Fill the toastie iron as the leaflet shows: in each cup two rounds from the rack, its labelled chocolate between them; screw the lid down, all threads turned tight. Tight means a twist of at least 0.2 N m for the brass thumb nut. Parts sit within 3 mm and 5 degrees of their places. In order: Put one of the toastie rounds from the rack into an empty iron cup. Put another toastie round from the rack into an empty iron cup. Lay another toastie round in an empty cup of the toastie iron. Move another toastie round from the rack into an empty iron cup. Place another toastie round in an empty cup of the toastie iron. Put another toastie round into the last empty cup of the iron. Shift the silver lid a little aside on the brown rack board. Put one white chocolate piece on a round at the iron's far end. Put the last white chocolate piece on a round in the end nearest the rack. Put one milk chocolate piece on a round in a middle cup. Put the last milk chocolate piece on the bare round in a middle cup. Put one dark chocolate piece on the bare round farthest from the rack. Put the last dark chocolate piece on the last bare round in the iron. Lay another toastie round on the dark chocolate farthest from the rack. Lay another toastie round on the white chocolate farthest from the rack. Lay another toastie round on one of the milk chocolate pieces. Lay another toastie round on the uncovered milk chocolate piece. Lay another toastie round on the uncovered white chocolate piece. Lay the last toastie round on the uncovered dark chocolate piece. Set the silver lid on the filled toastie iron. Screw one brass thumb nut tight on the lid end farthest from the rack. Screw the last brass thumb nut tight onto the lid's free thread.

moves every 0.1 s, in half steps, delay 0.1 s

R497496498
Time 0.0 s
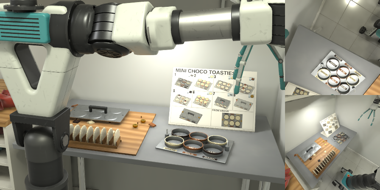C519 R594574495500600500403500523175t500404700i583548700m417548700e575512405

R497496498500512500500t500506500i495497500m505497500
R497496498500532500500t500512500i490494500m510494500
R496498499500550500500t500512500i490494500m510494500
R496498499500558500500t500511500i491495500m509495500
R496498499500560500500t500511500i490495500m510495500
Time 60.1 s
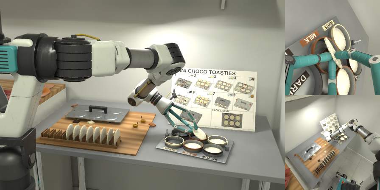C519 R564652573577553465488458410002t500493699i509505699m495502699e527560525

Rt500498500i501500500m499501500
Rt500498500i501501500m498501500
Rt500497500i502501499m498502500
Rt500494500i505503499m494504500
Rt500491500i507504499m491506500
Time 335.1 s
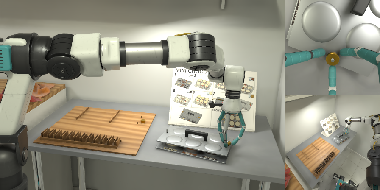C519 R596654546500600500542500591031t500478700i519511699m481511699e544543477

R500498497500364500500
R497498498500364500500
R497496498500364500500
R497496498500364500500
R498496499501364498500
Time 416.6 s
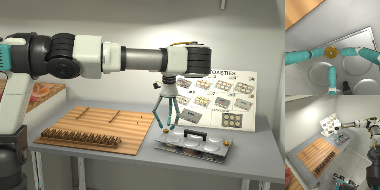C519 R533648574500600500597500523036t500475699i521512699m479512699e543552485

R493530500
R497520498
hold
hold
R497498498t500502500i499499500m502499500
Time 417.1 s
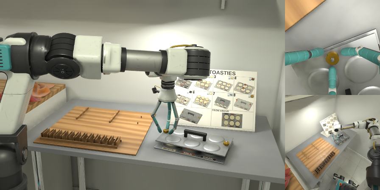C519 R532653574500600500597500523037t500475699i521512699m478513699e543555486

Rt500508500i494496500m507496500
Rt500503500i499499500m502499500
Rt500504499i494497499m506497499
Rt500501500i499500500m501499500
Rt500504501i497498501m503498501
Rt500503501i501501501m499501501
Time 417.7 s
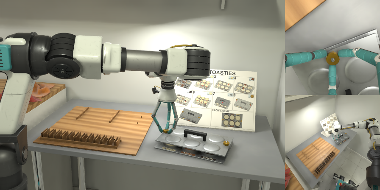C519 R532654574500600500597500523025t500481699i517510699m483509699e543555486

Rt500504500
Rt500503498i495497498m505497498
Rt500507497i490494496m511494496
Rt500505498i492495497m508495497
Rt500506498i492496497m508495497
Rt500507498i491496497m509495497
Ri491495497
Rm509494497
hold
Rt500510497i487493496m512492496
R498498499t500517494i479488492m521488491
R498500499t500521492i474486489m526485488
R498500499500502500500i474486488m527484488
R498500499500504500500t500522491i472485487m528482487
R498500499500508500500t500524491i469483486m529480486
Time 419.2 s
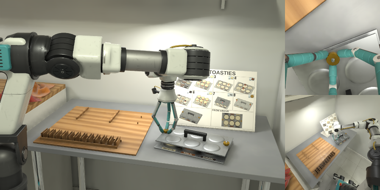C519 R532654574500600500598500522019t500485698i515508698m486509699e543555486

R498500499500512500500i469484486
R498500499500516500500
R500500500500518500500
R500500500500518500500t500523491m531485486
R500500500500518500500
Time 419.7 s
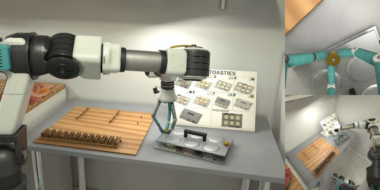C519 R532654574500600500599500513019t500485698i515507698m485506698e543555486

R500500500500514500500
R500500500501510498500
R501500498501508498500i468487486
R501500498500508500500
hold
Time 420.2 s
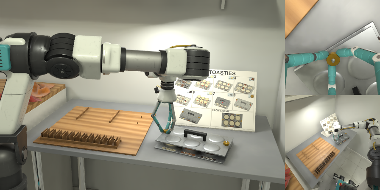C519 R532654574500600500600500504018t500485698i515506698m485507699e543555486

R500500500500506500500
R500500500500510500500i467488486
R500500500500514500500
R501500498500518500500i466489486m531482485
R501500498500518500500
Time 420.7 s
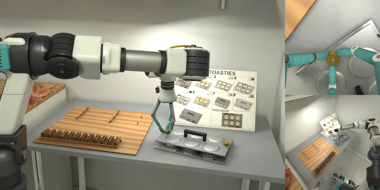C519 R532654574500600500600500496018t500486698i516505698m486509699e543555486

R501500498501518498500t500522492i465491486m530480485
R500500500501518498500
R501500498500518500500
R501500498500518500500i464493486m529478485
R501500498500514500500
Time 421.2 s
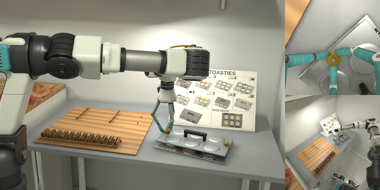C519 R532654574500600500599500483018t500486698i516504698m486510699e543555486

R501500498500512500500i463495486
hold
R501500498500508500500i463497485m528475484
R501500498498508499500
R501500498498508499500t500521492i462498485m528474484
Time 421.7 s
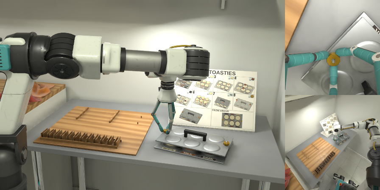C519 R532654574500600500598500478018t500486698i515504698m486510699e543555486

R501500498500508500500
R501500498500508500500i462499485m528474484
hold
R500500497500508500500i462500486m528473484
hold
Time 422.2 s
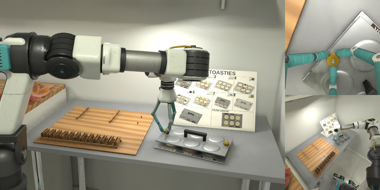C519 R532654575500600500597500474019t500485698i512510698m485509699e543556486

R500498497500508500500i469489486m529475484
Rt500523492i498479496m529485486
Ri506484502m521502494
Rt500516496i511488505m516505497
Rt500511497i515492506m511508499
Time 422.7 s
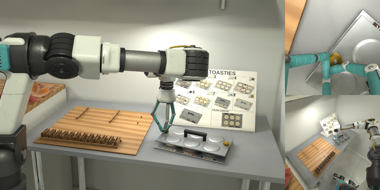C519 R531654574499600500596501470015t500489697i481506688m494489694e543556486

Rt500508498i519494507m507510501
R508498499t500506498i519499507m504508501
R508492499501498498500t500502499i523501508m499511502
R507484500501492498500t500493501i530506510m490516505
R507478500501476498500t500487501i534510510m484520505
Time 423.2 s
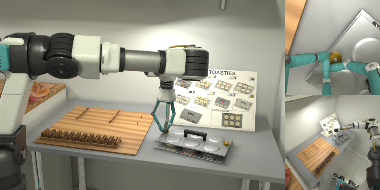C519 R531653574499600500596500472012t500487698i489506690m492491694e543555486

R507478500501460498500t500487501i535510510m483521505
R502480501501448498500t500493501i527508506m487516503
R498478499501444498500t500498500i514501502m497506501
R497478498501450498500i501498500m502502500
R497482498501460498500i496497500
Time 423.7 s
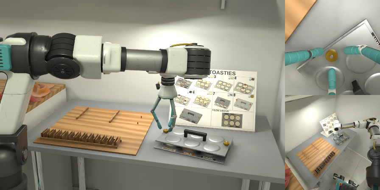C519 R533649575500600500600500502044t500474700i527515700m475514700e543554485

R497488498500476500500i495498499
R497492498500488500500m501499500
hold
hold
hold
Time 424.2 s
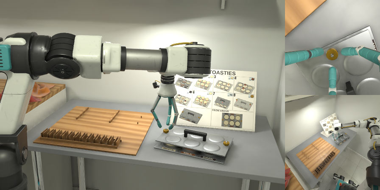C519 R532648575501600501599499517038t500474699i522513699m478513700e543553485

R498510496
R498522496499500502500
R498530496
R498528499
R498518499
hold
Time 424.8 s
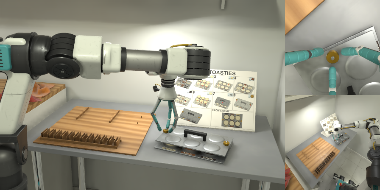C519 R532652574500600500599500517037t500474699i522513699m478513700e543554486

hold
Rt500502500i498499500m502499500
Rt500508500i493496500m507496500
Rt500504500i499499500m501499500
Rt500505499i494496499m507496498
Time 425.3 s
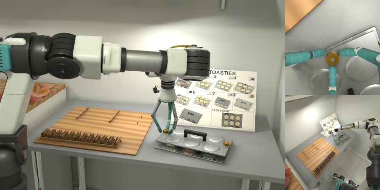C519 R532653574500600500599500517027t500480699i517510699m483510700e543555486

Rt500502500i499499500m502499500
Rt500504500i497498500m504498500
Rt500503501i497499501m498501501
Rt500499500i496498500
Rt500502499i498499499m503498499
Rt500506498i493496497m509495497
R498498496t500505499i495497498m508495498
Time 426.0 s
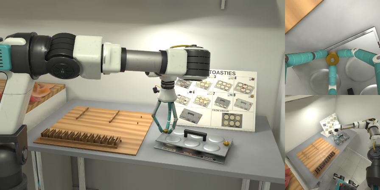C519 R532654574500600500599500517021t500483699i515508699m485509699e543555486

Rt500506499i493496498m508496498
Rt500506498i491495497m508495497
Rt500507498m509494497
hold
Ri490495497
R498498499t500508497i488494495m511493496
R498500499t500514495i481489492m518489493
Rt500517494i478488491m522487491
R500502497500502500500i478488491
R498502499500504500500
R498502499500508500500t500518494i476487490m523486490
R498502499500512500500t500521492i473486488m526484488
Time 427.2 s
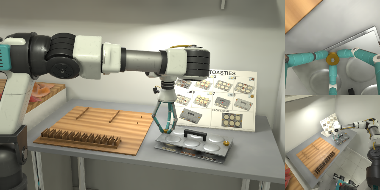C519 R532654574500600500599500515019t500484698i514508699m486509699e543555486

R498502499500516500500t500523491i470484486m529482486
R498502499500518500500t500524490i468484485m530480485
R498500499500518500500t500524491
R498500499500518500500i467485485m529479485
R498500499500518500500
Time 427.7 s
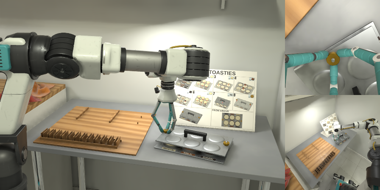C519 R532654574500600500600500504019t500485698i515506698m488511699e543555486

R498500499500518500500i467487485m527477485
R500500497500518500500
R500500497500518500500
R500500497500518500500i466489486m527475485
R500500497500518500500
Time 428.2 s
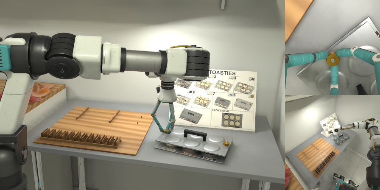C519 R532654574500600500600500490019t500485698i515505698m488512699e543555486

R500500497500518500500t501523491i466491486m526473485
R498500496500518500500
R498500496500518500500t501523491i465493486m525471485
R498500496500518500500
R498500496500516500500t501523491i464495486m524469484
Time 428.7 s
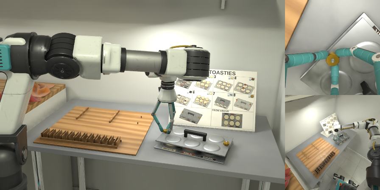C519 R532654574500600500598500479018t500485698i515504698m488513699e543555486

R498500496500512500500
R498500496500508500500t501523491i464497486m523467484
R498500496500508500500
R498500496500508500500t501524491i464498486m522465484
R498500496500508500500t501524491i463499486
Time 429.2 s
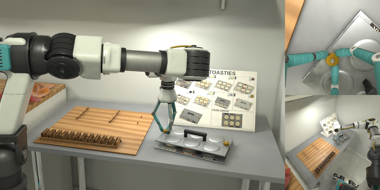C519 R532654575500600500596500472018t500485698i514504698m488513699e543555486

R498500496500508500500
R498496499500498500500t501524491i463500486m522464483
Rt501524491i463501486m522463483
Rt501524491m521462483
R498498496t501523491
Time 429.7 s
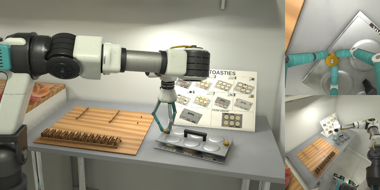C519 R532654574500600500596500472020t500484698i499517695m484504698e543555486

Rt501525490i487482493m528473483
R505492496t501509497i510497505m505503500
R508482496501498498500t500495502i516512509m489512506
R508476496501486498500t500494502i515514508m488512506
R506474499501470498500t500495501i513513506m490511504
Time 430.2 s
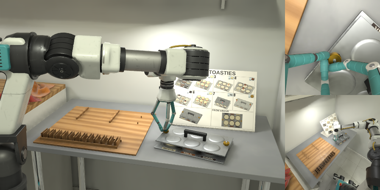C519 R532653574500600500596501473017t500486698i487508690m487491695e543555486

R501476498501456498500t500497500i509507503m497509502
R498476499500448500500t500497500m499506501
R497476498500450500500t500493501i515500503m497509501
R498478499500456500500i518497504m497509501
R498484499500468500500i517496504m498508501
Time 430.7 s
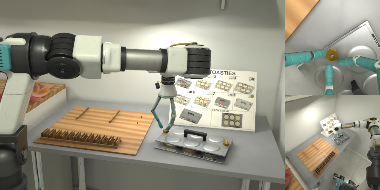C519 R532648575500600501600500509031t500477699i511517697m479507699e543553485

Rt500498500i510497502
Ri505498501m499502500
Ri503499500
Rm500501500
hold
R497504498
R495518496
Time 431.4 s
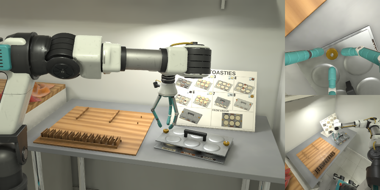C519 R532647575500600500599500516037t500475699i521513699m478512699e543553485

R495530496501498498500
R497534498
R498526496
R500512497500500500500
hold
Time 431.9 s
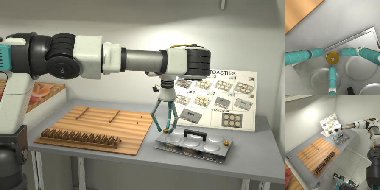C519 R532653574500600501599500517037t500475699i521513699m478512699e543555485

hold
Rt500505500i496497500m505498500
Rt500510500i491494500m509495500
Rt500502499i497498499m503498499
Rt500506498i491495497m509495497
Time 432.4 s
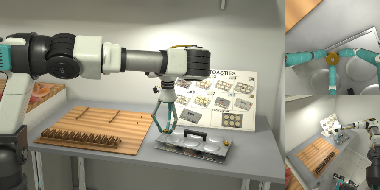C519 R532654574500600500599500517024t500482699i516509699m484509699e543555486

Rt500501500i498499500m502499500
Rt500506500i493496499m507496499
Rt500509498i489493496m512493496
R497498498t500510497i486492495m515492495
hold
Rm514492495
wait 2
R498500499t500516495i479488491m522487491
R498500499500502500500t500523491i469483485m531482485
R497502498t500524491i469482485
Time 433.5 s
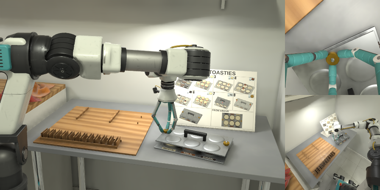C519 R532654574500600500599500517019t500484698i514508698m486509699e543555486

R497502498500504500500m532482484
R498502499500508500500
R498502499500512500500i469482485m531481485
R498502499500516500500
R498502499500516500500i468484485
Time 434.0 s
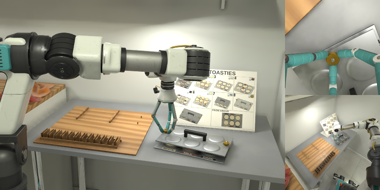C519 R532654574500600500599500510018t500485698i514507698m487509699e543555486

R498502499500518500500
R497502500500518500500
R497502500500518500500i467485485m529479485
R498502499500518500500
R498502499500518500500i466487485m528477485
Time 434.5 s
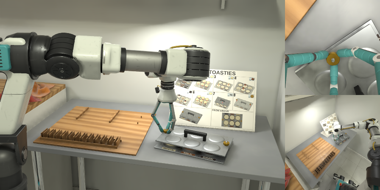C519 R532654574500600500600500498019t500485698i515506698m488511698e543555486

R498502499500518500500
R497502500500516500500i465489485m527476485
R497502500500512500500
R498502499500508500500i465490485m526474485
R498500496500506500500
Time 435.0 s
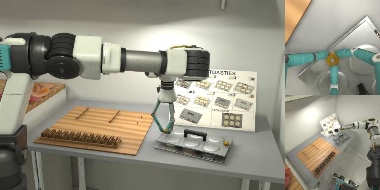C519 R532654575500600500599500488018t500485698i514505698m487512698e543556486

R498500496500506500500i466492486m526473485
R498500496500508500500
R498500496500512500500i465493486m526472485
R498500496500514500500
R498500496500512500500i465495486m525471485
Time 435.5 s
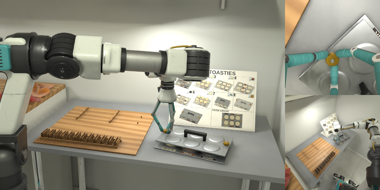C519 R532654575500600501599500483018t500485698i514505698m487512699e543555486

R496502495500510500500
R496502495500508500500i464496486m525469485
R496500495500508500500
R496500495500508500500i464497486m524468484
R496502495498508499500
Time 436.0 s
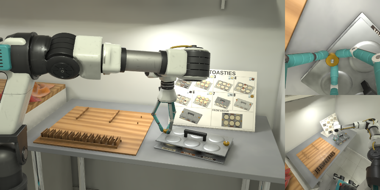C519 R532654575500600501597500477018t500485698i513505698m487512699e543555486

R496502495498508499500i464499486m524467484
hold
R498496499500498500500i464500486m523465484
hold
Ri464502487
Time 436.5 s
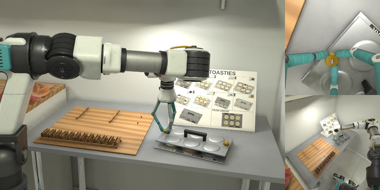C519 R532654575501600500597499476018t500485698i512505698m486512699e543556486

R498498496
Rm524464483
R496498495502498501500t500513496i487493495m515481493
R503496500501488498500t500499500i521499508m502513502
R508496496501482498500t500495501i529502511m492523507
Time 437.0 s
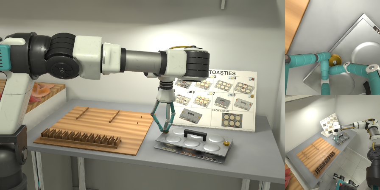C519 R531654575500600501598500478016t500489697i483508687m493489693e543556486

R508498499501480498500t500494501i528503510m490522506
R510496500500484500500t500495501i525504509m489521506
R508486503500490500500t500496501i522505508m494516503
R502472504t500495500i529510509m496506500
R497464500t500494501i530509508m497502500
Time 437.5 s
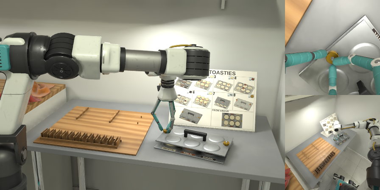C519 R532652575500600501599500488020t500481699i504509695m481512700e543555485

R497464498i521504504
Ri503498501
Ri495497499m500499500
Ri493498499
hold
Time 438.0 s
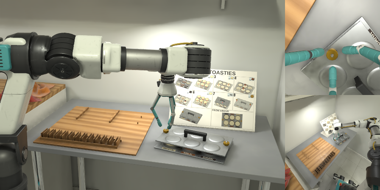C519 R532647575500600501599500489037t500476699i523513700m479513700e543553485

hold
R493480492t500495500i504502500m495503500
R488460489t500489500i509505500m490505500
R479430482t500489500i509505500m490505500
R472410477
R470398473
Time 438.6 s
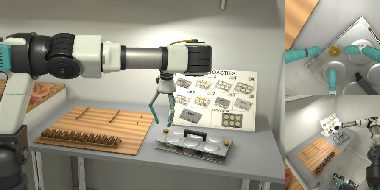C519 R530640573501600501599499489057t500465699i530517700m470517700e544548482

R470400473
R472418477
R480440483
R489466492
R495484494
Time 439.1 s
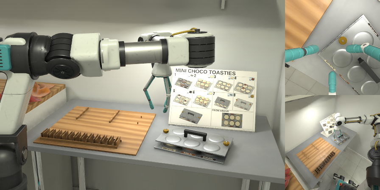C519 R525622568501600501599499489059t500464699i531518700m468518700e544541478

hold
hold
hold
hold
hold
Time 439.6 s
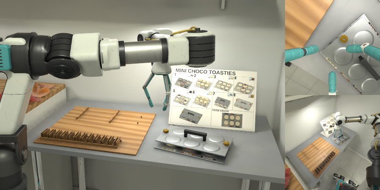C519 R525621568501600501599500489059t500464699i531518700m468518700e544541478

hold
hold
hold
hold
hold
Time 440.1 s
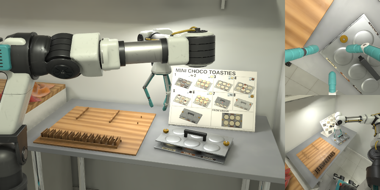C519 R525621568500600501599500489059t500464699i531518700m468518700e544541478

done
